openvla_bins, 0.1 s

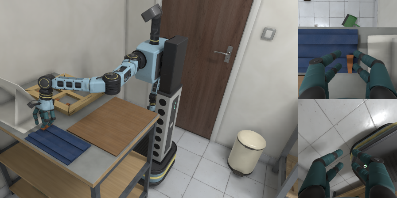R 24 165 2114, -8 84 53, 44 50 -74, 20, tips 19 -18 131, 19 18 131, -19 18 131, -19 -18 131. L -538 122 1092, -22 93 28, -86 -32 39, 27, tips 19 22 131, 19 -22 131, -19 -22 131, -19 22 131. Base. Camera 1634, 8 -84 -53

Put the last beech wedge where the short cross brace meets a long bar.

128 128 128 128 128 128 45 128 128 128 128 128 128 128 128 128 128 128 128 127 128 127 128 129 128 62 128 128 128 128 128 128 128 128 128 128 128 128 128 128 128
